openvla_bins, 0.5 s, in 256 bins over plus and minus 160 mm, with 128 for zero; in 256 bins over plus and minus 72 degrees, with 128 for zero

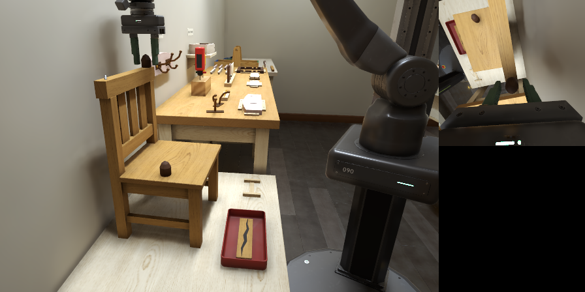R -213 -249 871, -1 93 36, -97 -10 23, 47. Base. Camera 531, 1 -93 -37

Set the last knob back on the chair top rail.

139 109 87 128 96 115 102 128 128 128
